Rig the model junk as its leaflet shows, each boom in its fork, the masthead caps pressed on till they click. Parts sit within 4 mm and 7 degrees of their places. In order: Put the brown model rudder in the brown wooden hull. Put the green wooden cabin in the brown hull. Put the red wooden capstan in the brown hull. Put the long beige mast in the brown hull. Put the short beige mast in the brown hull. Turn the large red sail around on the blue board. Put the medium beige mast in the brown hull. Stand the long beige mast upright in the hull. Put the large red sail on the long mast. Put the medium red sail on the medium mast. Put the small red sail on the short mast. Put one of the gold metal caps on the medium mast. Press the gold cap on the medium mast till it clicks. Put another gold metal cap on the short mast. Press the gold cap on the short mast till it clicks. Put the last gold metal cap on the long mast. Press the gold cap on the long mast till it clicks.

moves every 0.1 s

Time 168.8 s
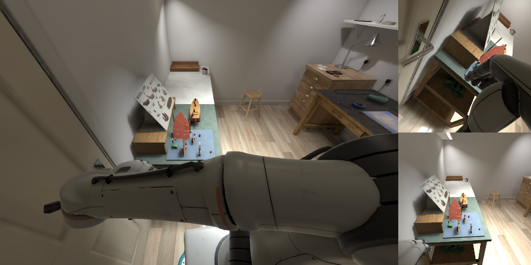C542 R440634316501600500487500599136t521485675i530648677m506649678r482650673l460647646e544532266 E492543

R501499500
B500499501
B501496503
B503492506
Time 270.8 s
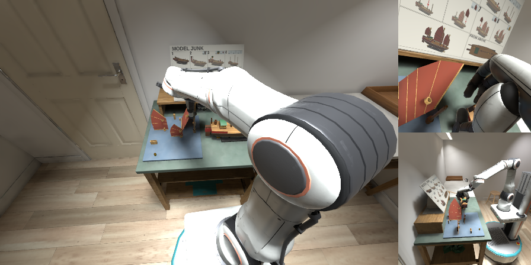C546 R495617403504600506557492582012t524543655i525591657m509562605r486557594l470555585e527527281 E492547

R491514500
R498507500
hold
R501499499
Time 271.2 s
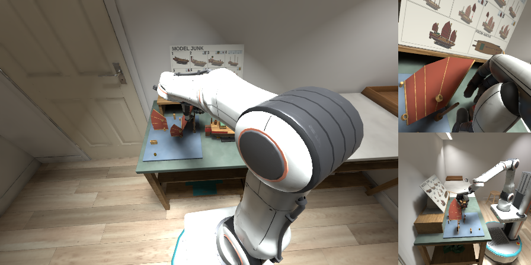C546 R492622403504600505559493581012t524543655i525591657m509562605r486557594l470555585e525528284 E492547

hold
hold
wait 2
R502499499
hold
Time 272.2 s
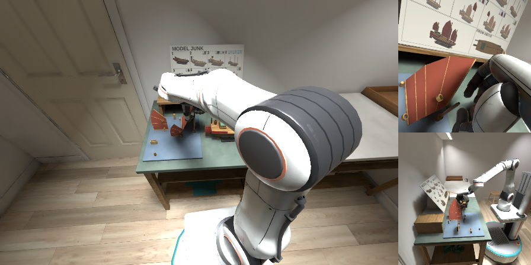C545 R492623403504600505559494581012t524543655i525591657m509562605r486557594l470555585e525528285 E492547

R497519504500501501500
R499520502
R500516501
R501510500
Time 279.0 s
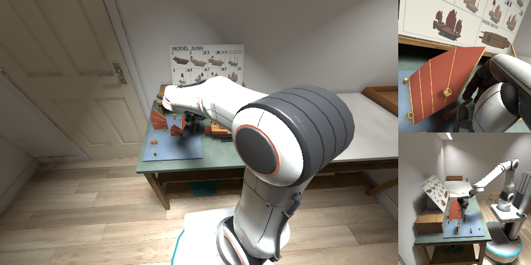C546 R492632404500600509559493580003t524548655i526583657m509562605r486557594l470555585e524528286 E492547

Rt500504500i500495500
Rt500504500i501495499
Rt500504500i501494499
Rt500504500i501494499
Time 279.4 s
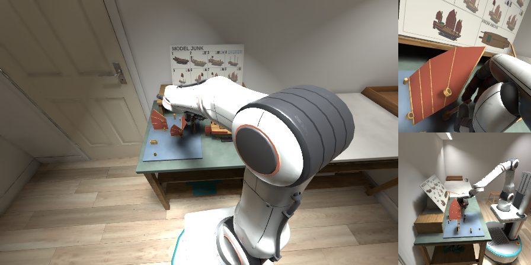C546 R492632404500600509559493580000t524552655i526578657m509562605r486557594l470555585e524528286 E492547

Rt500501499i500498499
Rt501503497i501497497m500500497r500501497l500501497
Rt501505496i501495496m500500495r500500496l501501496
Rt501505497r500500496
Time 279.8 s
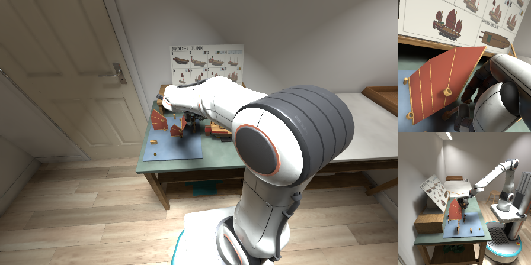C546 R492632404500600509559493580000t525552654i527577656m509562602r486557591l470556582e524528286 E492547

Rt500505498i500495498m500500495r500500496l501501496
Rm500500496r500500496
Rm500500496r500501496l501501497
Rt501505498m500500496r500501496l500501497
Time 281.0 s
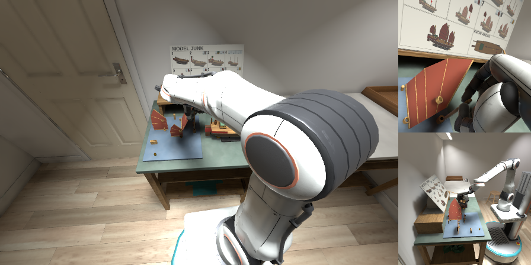C546 R493622403500600509559493580000t524553654i526577657m509564589r485560580l469560572e526527282 E492547

hold
hold
hold
Rr500501499l501500502
hold
hold
Rl501499501
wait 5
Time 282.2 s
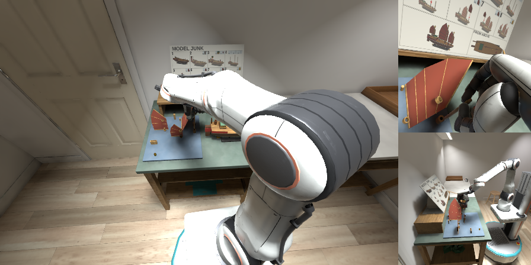C546 R493622403500600509559493580000t524553654i526577657m509564589r486561580l469559574e526527282 E492547

R501491499
R502482499500499500500
R509476499500495500500
R516475499500490499500
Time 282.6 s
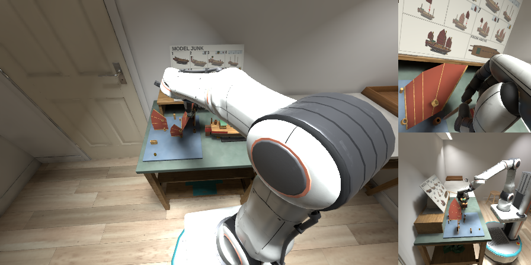C546 R494615403500600509557493582000t524553654i526577657m509564589r486561580l469559574e528527279 E492547

R521477499500486499500
R524481499500484500500
R526483500500483500500
R525483499501483500500
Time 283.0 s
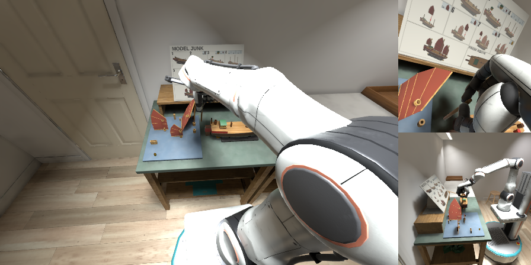C546 R504607403498600508535493593000t524553654i526577657m509564589r486561580l469559574e533526269 E492547

R525484499501484499500
R525484499500484499500
R525483499500484500500
R524485499501484500500
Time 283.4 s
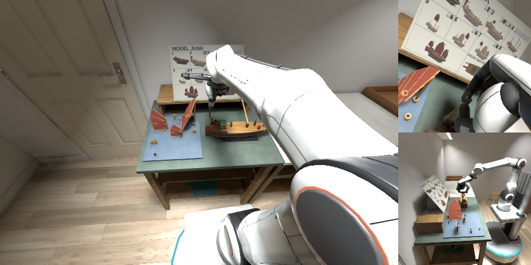C546 R514600403497600508511493599000t524553654i526577657m509564589r486561580l469559574e534527262 E492547

R521495499501486499500
R517506500500489499500
R510513500500494500500
R504515500
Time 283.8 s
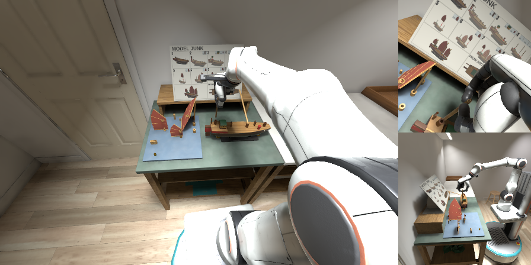C546 R521601403496600508494492600000t524553654i526577657m509564589r486561580l469559574e532527262 E492547

R501509499
R500503499500500500500
hold
hold
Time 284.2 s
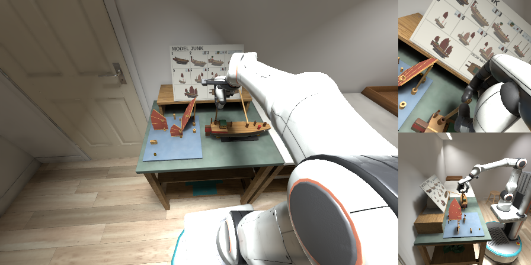C546 R521604403496600508494492600000t524553654i526577657m509564589r486561580l469559574e532527263 E492547

R501503500
R501506501
R501507501
R500505500
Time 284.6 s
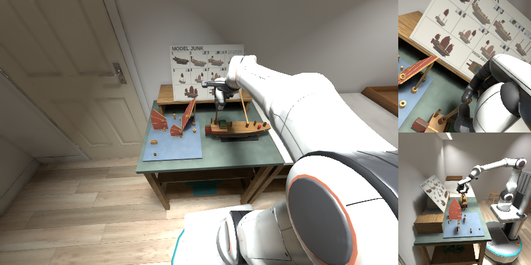C546 R521606403496600507494492600000t524553654i526577657m509564589r486561580l469559574e532527263 E492547

R500504500
R500503500
hold
R501500499
hold
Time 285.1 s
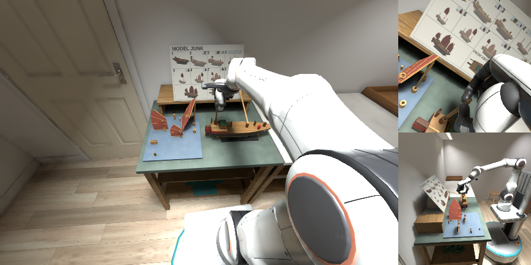C546 R521607403496600508494492600000t524553654i526577657m509564589r486561580l469559574e532527264 E492547

hold
R500503500
R500507500
R500509499
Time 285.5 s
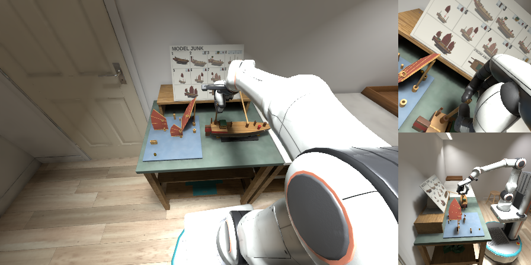C546 R521610403496600507494492600000t524553654i526577657m509564589r486561580l469559574e532527264 E492547

R501508499
R501507500
R500507500
hold
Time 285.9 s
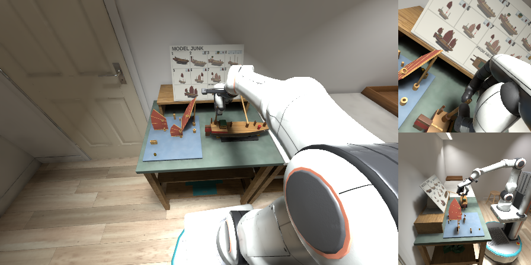C546 R521613403496600508494492600000t524553654i526577657m509564589r486561580l469559574e532527265 E492547

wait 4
Rt500502499i500498499l500499500
Rt500499500i500499500l500500501
Ri500501500l500501500
Rt500499500i500502500l501501500
Rt500498500i500503500l501500500
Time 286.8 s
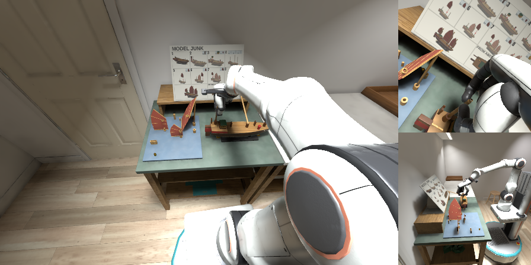C546 R521613403496600508494492600000t524551654i526579657m509564589r486561579l469560574e532527265 E492547

Rt500497500i499503500
Rt500491500i498510499m500498506r500498505l500499502
Ri498510500m500499508l501496505
Rt500495501i499508500m500500508r500498510l501498504
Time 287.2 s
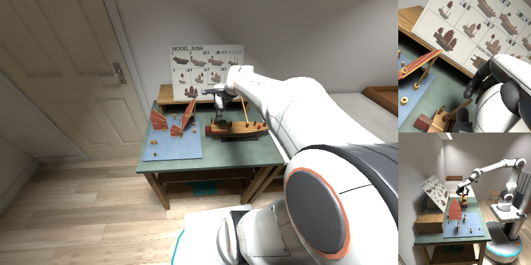C546 R521613403496600508494492600012t524543654i525589657m509563596r486559584l469556577e532527265 E492547

Rm500500508r500498507l502497505
Rm500500503r500500505l501498504
Rm500500503r500500503l501499504
Rm500500503r500500503
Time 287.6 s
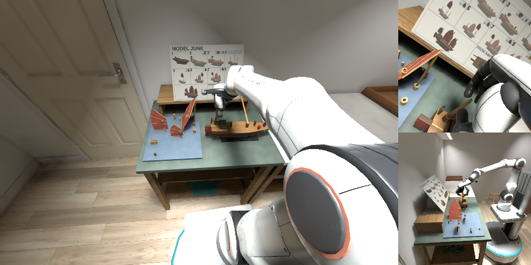C546 R521613403496600508494492600013t524542655i524591657m509563601r486558591l470555582e532527265 E492547

Rl501501502
Rm500500503r500499502l500501502
Rm500499502
hold
R501496499
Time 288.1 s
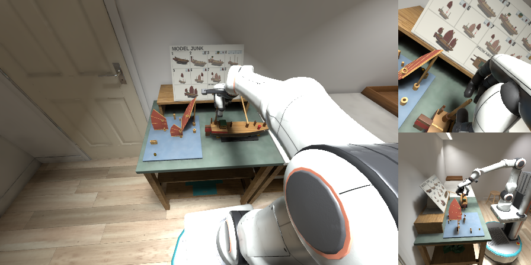C546 R521613403496600508494492600012t524542655i524591657m509562605r486557594l469556584e532527265 E492547

R501488499
R500478499
R500471499
R500471500
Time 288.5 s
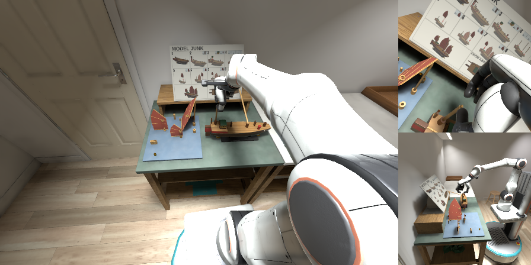C546 R521603403496600508494492599012t524542655i525591657m509561605r486557594l469556584e532527263 E492547

R500478500
R500487500
R501494499
hold
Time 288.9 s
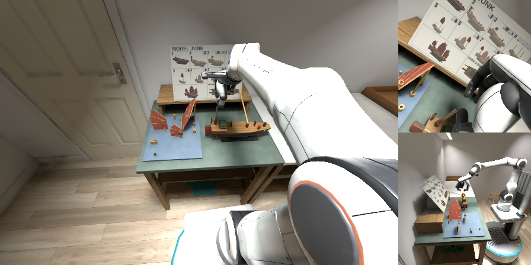C546 R521598403496600508494492600012t524542655i525591657m509561605r486557594l469556584e532527262 E492547

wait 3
R500499500
Rt501496505i500504506m499500506
Rt500481517i499523518m498502527
Rt501460522i501542521m496540562
Rt499454515i508544513m498573563
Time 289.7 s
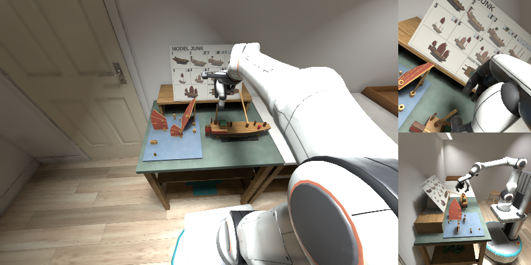C546 R521598403496600508494492600048t524522672i524617676m507567639r486557594l469556584e532527262 E492547

Rt499465504i506528503m500573539
Rt497483498i507514498m503550510
Rt498492498i504507498m503522500
Rm502510499
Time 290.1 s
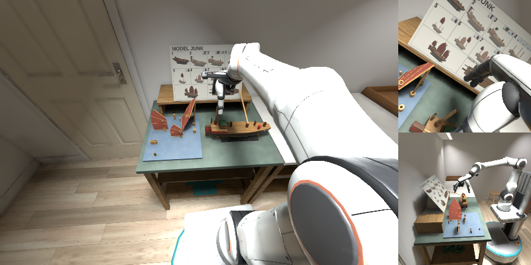C546 R521598403496600508494492600136t522487676i533648677m508646678r486557594l469556584e532527262 E492547

hold
Rt499502501i500495501m500497500
R499500500500503501500t500508501i500489501m500491500
R497500500500506502500t500512501i500487500m500488500
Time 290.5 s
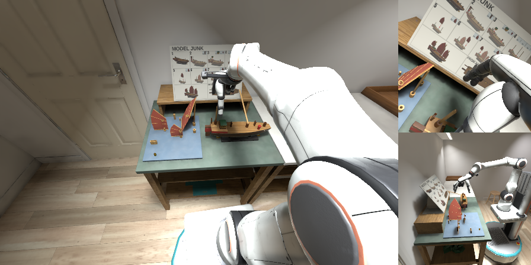C546 R521598403495600508496492600135t521487676i534643678m509645678r486557594l469556584e532527262 E492547

R495500500501509504500t500513501i500489500m500488500
R493500500501512505500i500488500m500488500
R492500500500514506500i500487500m500488500
R493500500500514506500i500488500m500488500
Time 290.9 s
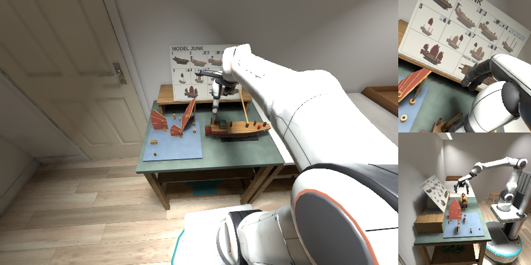C545 R518598404490599510514492599104t522502679i534626678m509628678r486557594l469556584e533527261 E492547

R492500500500514506500t500501498i500488500m500488500
R492500500500514506500t500508499i500488500m500488500
R492500500500513506500t500511500i500488500m500488500
R492500500500513506500t500511500i500488500m500488500
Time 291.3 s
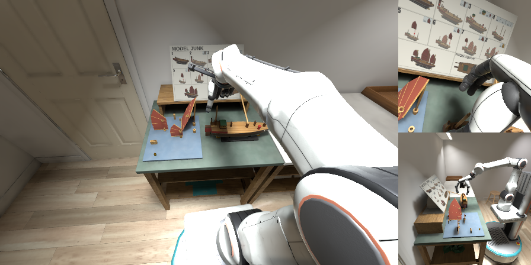C546 R514598404483598513535494593082t522508677i534610678m509613678r486557594l469556584e534527261 E492547

R492501500500514506500t500512500i500488500m500488500
R492500500500514506500t500511500i500488500m500488500
R492500499500513506500t500511500i500488500m500488500
R492500500500513506500t500511500i500495500m500488500
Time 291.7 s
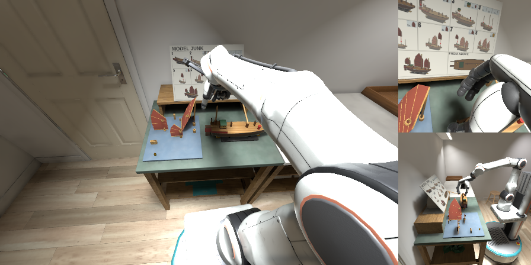C546 R510598404477596518555498584053t522522677i534595678m509597678r486557594l469556584e535527262 E492547

R492501500500514507500t500512500i500495500m500495500
R492501500500514506500t500512500i500497500m500496500
R492501499499513506500t500512500
R492501499499513506500t500503500m500499500
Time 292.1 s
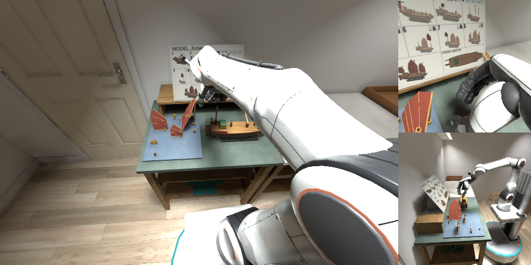C545 R506599405472593523571504570032t522536677i534590678m509590678r486557594l469556584e534527265 E492547

R492500500500514506500t500503499i500497499m500497499r500500499l501500499
R491500500500514507500t500503500i500499500m500499500r500501500l501500500
R492501499500513507500t500505500
R492501499500513506500t500504500i500501500r500500501
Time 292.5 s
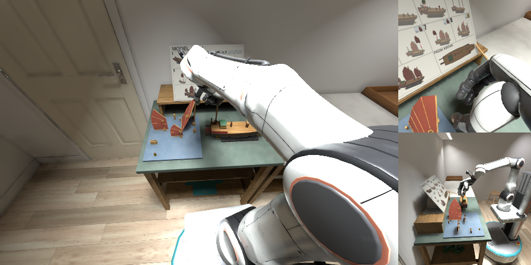C546 R502599405469590530584511553026t522541677i534588678m509589678r486557594l470556584e534526268 E492547

R492500500499513506500i500499500m500499500r499500500
R491501500499513506500t500502500i500501500m500501500r500499500
R491501500500514506500m500501500
R491500499500514507500i500501500
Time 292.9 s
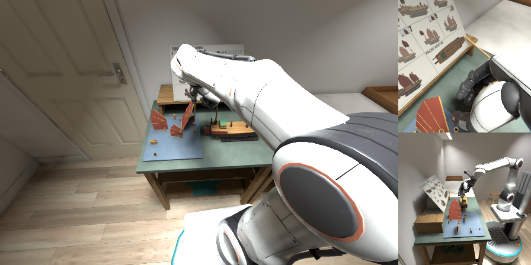C546 R498599405468587537592519534024t522544677i534589678m509589678r486557594l470556584e532526272 E492547

R492501499499513507500
R492500499499513506500r500501500
R491503500500513506500
R491507500500513506500
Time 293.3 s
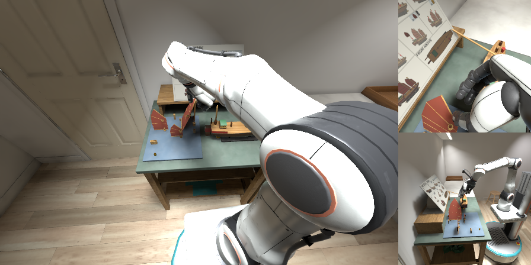C546 R494599406468584544595528514024t522544677i534589678m509589678r486557594l470556584e530526276 E492547

R493520499500510505500
R495530500500507504500
R499529500
R501521500
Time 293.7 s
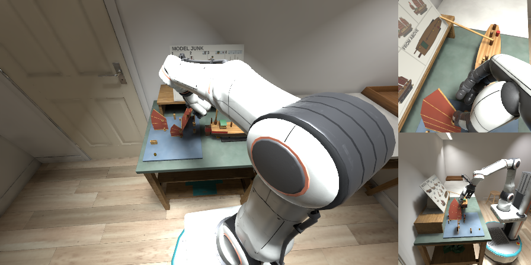C546 R491611406469582548594534503024t522544677i534589678m509589678r486557594l470556584e528527280 E492547

R501509499500500500500
R501502499
hold
hold
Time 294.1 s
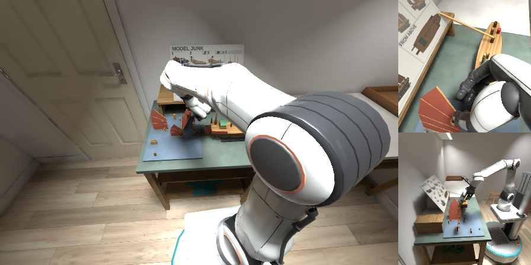C546 R492613406469582548594533503024t522544677i534589678m509589678r486557594l470556584e527527281 E492547

R498506502499501500500
R494512506
R492516509
R492516509
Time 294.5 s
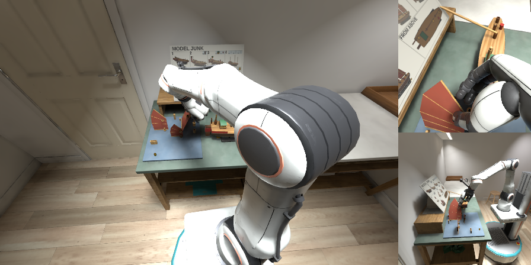C546 R489619409470583547594533502024t522544677i534589678m509589678r486557594l470556584e525528285 E492547

R494513507
R496508504
R498503502
hold
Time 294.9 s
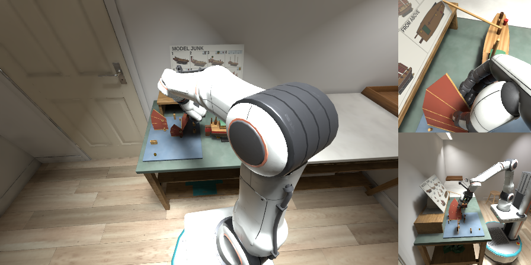C546 R487622411470583547594533502024t522544677i534589678m509589678r486557594l470556584e523529289 E492547

hold
R501499499500501500500
hold
hold
Rt499503500i500498500m500497500
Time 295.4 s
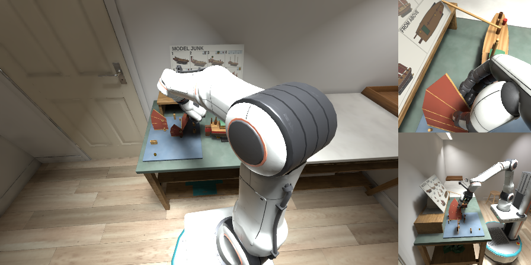C546 R487622411470583547594533501024t522544677i534589678m509589678r486557594l470556584e522529289 E492547

Rt499505500i500495500m500495500
Rm500495500
Rt500505500i500495500m500495500
Rt500504500i500495500m500495500
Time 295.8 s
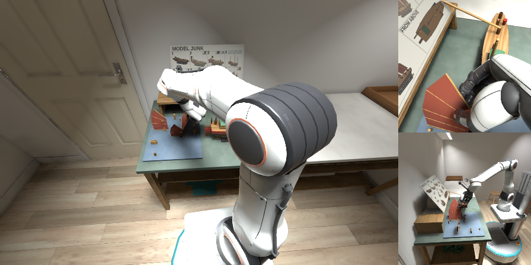C546 R487622411470583547594533501013t521549677i534584678m509584678r486557594l470556584e522529289 E492547

Rt500504500i500495500m500495500
Rt500504500i500495500m500495500
Rt500504500i500495500m500495500
Rt500505500i500495500m500495500
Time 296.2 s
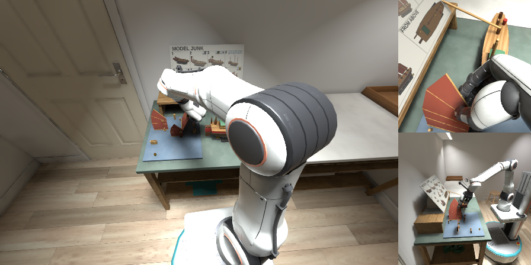C546 R487622411470583547594533501002t521554677i534578678m509577678r486557594l470556584e522529289 E492547

Rt500501500i500497500m500499500
Rt501508497i499497498m500497498r500500498l500500499
Rt502520492i498492496m499491495r500500496l500500496
Rt503531487i497487494m499486492r500500496
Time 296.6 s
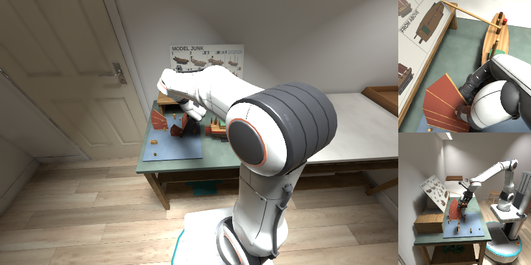C546 R487622411470583547594533501000t522557676i534575677m509576678r486557592l470556583e522529289 E492547

Rr500500496l501501496
Ri496486494m498485492r500500496l501501496
R500497499500500499500r500500496
R497491499500500497500r500501496l500501497
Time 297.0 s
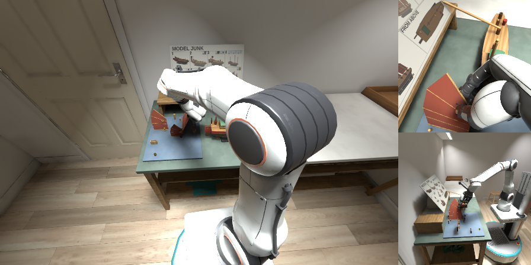C546 R487622411471583547595533501000t521558676i533575677m508575677r486557587l470557578e522529289 E492547

R493485498501500494500r499501496l500501497
R488483498501500491500
R483482498501500488500r499501496l500501497
R480483498501501485500
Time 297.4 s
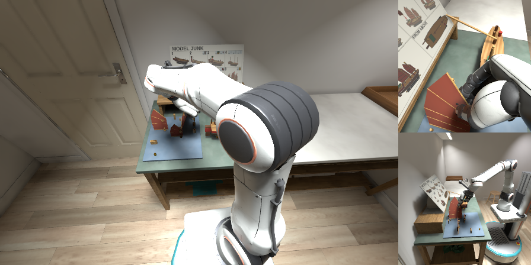C546 R482615410482586548598520502000t521558676i533575677m507575677r486558582l469558574e518530292 E492547

R479484498501501484500
R479488498501500486500r500502499l500501499
R481490498502500487500
R486493499502500490500
